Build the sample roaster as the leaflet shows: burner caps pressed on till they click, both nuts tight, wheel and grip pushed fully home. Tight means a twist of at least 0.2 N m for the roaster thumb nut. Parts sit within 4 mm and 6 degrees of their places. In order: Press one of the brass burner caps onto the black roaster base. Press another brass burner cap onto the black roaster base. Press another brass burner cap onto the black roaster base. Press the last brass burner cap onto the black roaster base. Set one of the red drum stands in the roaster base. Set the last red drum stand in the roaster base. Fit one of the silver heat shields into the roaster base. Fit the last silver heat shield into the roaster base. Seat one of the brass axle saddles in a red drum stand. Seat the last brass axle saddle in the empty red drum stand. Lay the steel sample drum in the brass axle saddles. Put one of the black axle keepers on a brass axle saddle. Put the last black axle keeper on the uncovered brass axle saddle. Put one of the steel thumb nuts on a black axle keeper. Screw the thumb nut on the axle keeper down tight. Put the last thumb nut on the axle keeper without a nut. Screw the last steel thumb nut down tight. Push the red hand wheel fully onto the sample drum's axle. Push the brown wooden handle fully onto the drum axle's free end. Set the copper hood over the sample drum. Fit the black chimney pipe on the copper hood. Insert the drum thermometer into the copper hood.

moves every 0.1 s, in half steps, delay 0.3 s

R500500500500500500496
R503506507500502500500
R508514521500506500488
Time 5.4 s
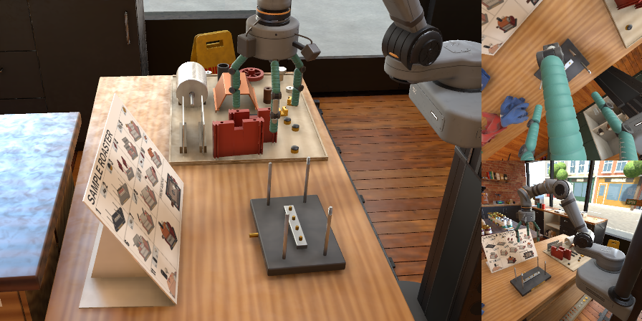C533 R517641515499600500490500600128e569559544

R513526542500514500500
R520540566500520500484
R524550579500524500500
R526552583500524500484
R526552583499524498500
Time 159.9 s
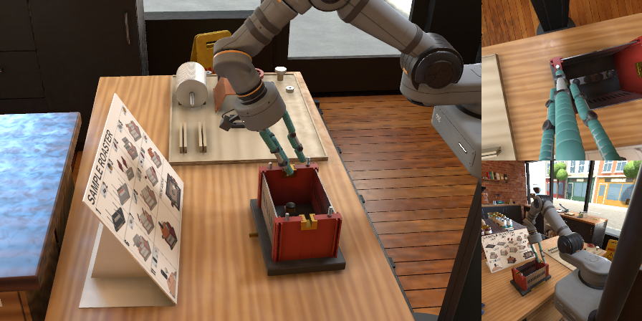C533 R533679532546589506555477420034e545577529

R500488500
hold
hold
R500500500
B500497500
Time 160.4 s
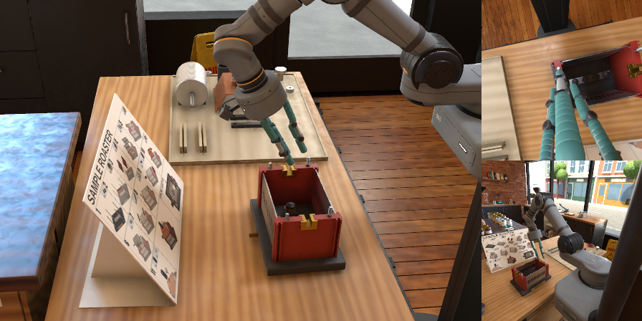C533 R534674532546589506555477420034e547574529

B500489500
B500480500
B500471500
B500462500
B500455500
B500449500
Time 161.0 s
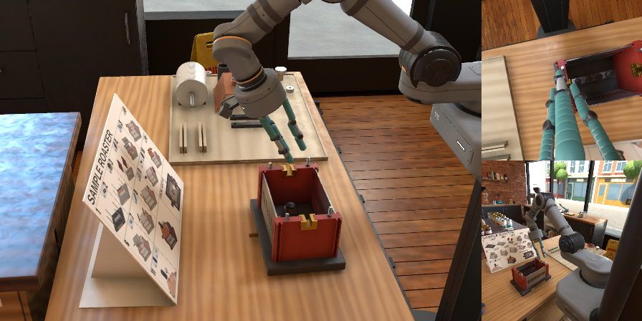C533 R533674536546588507555477420034e546574534

B500443500
B500439500
B500435500
B500433500
B500432500
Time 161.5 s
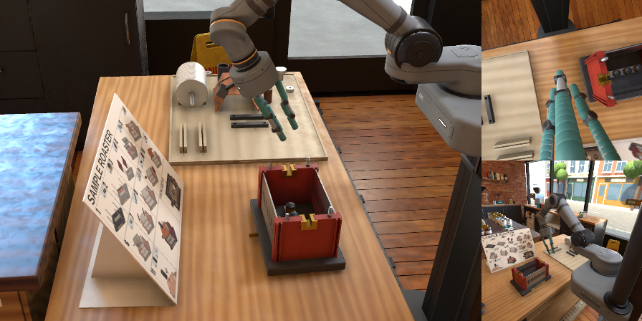C533 R530674565546588507555477420034e543574566

B500433500
B500434500
B500436500
B500440500
B500445501
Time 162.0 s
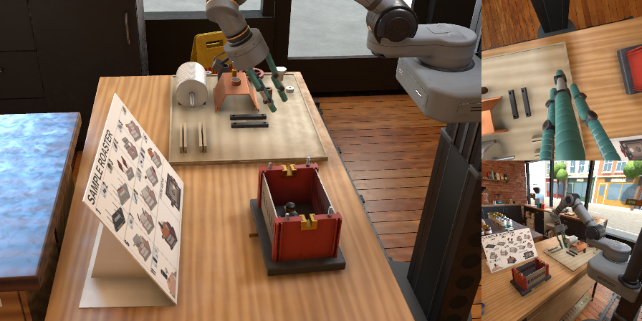C533 R527674603546588506555477420034e540574604

B500451501
B500458500
B500466499
B500473500
B500482500
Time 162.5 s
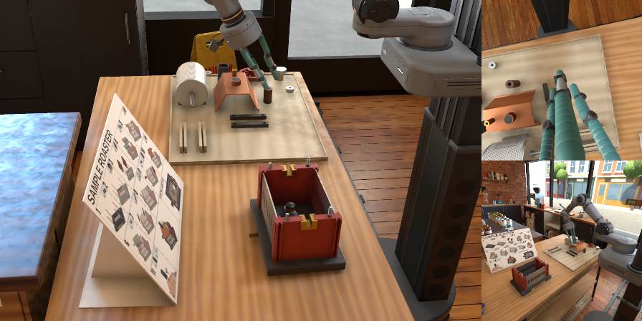C533 R524674633546588506555477420034e537574633

B500491500
hold
hold
hold
hold
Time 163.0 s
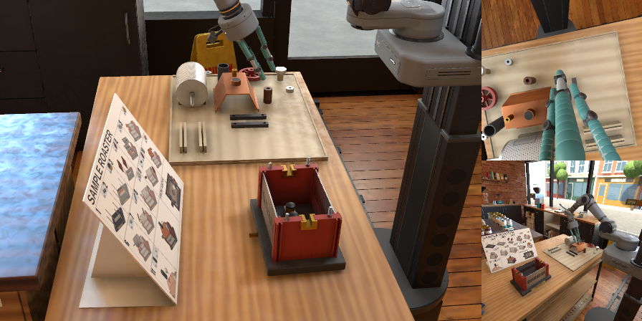C533 R523674644546588506555477420034e536574641

R497500504498498501507
R485502511495492504500
R468504521493486508523
R445506539485474511500
R426506554480462518530
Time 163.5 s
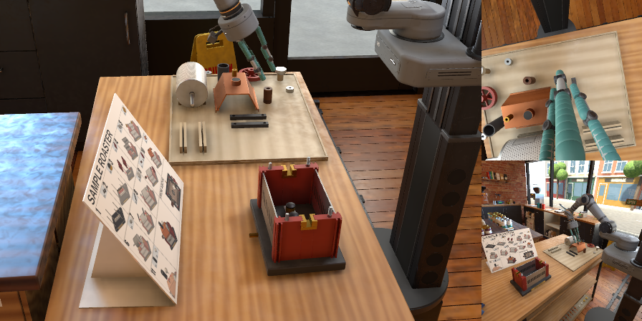C533 R523674644546589506556477420035e536574641

R417508563479456521500
R412510563481454522532
R410510562482454524500
R408510563485452525532
R409512565488452526500
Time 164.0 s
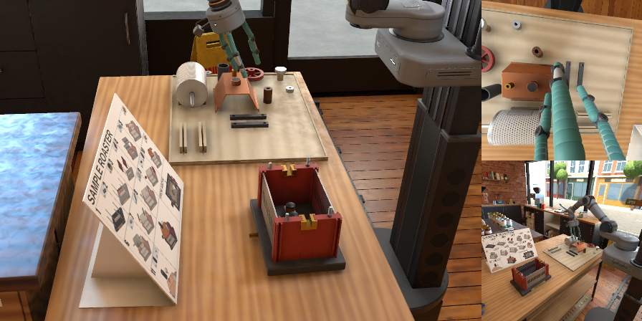C533 R504676657531595504581476447076e532579653

R411514564489452525527
R422516556491458524500
R434516544494466520512
R454518530498478514500
R475520514500488509500
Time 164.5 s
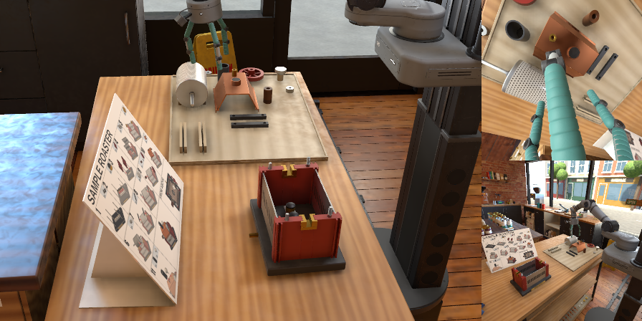C533 R480679675509600501599491492120e528589666

R489516505
R496510502
R498506501
hold
hold
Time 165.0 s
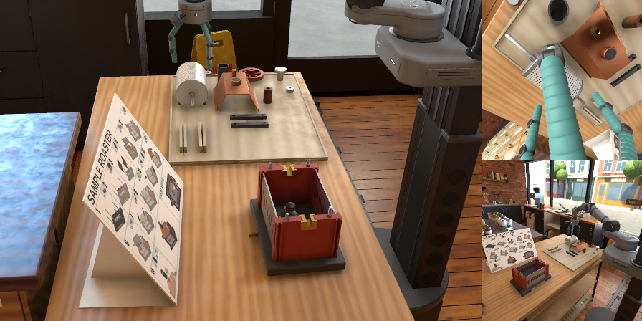C533 R472684680501600500600499507128e527594669

hold
hold
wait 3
R499508498498498501500
R499516498
R497524499
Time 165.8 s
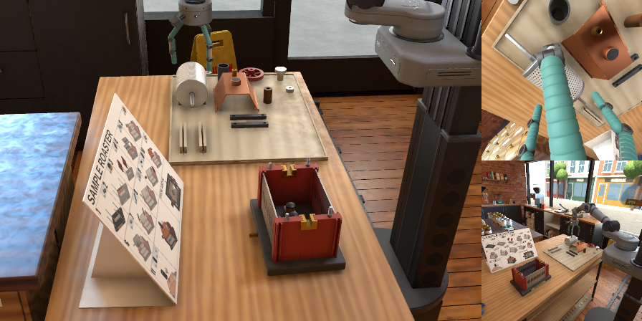C533 R472684680500600500600499507128e527594669

R497530499
R497532499
R500532500
R500532500
R500530500
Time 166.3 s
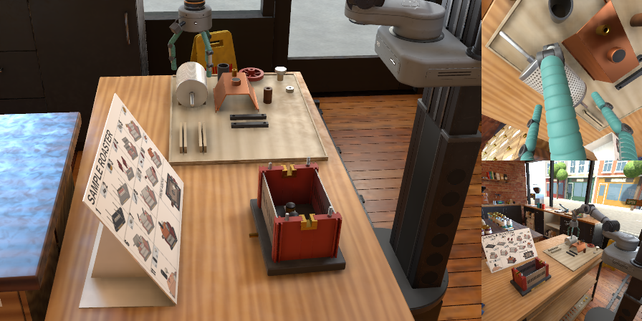C533 R471691680500600500600500508128e525598669

R498520501501498502500
R500512500
R500504500
hold
hold
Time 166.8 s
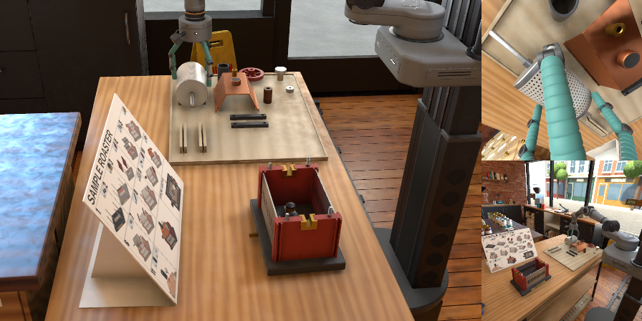C533 R471698680500600500600500508128e524601669

R500500500500500500487
hold
hold
hold
hold
hold
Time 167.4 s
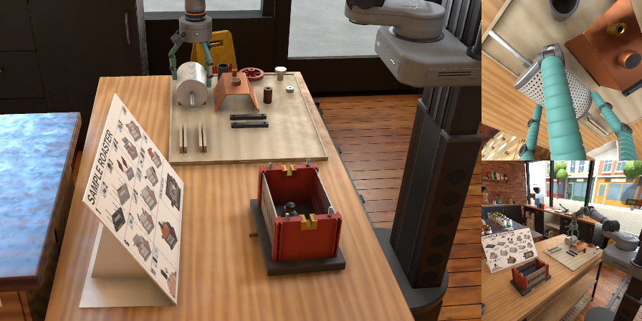C533 R471698680500600500600500508126e524601669

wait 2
R500496500
R500490500
R500478500
R500468500
R502472499
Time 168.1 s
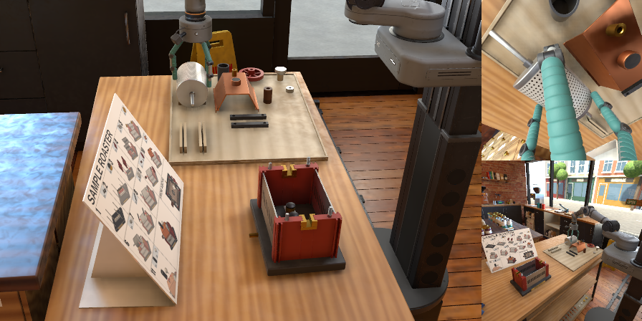C533 R471697680500600500600500508125e524600669

R500480500
R500490500
hold
hold
R497500504503494501513
